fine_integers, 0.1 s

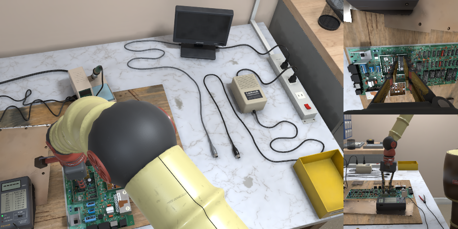R 649 -219 37, 6 -6 -100, 71 -70 9, 17. Camera 241 70 1017, 25 -53 -81, -86 -50 6
64914,-21919,3722,28271,11736,449,1731

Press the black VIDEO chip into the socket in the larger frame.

64825,-21893,3636,28282,11740,430,1719
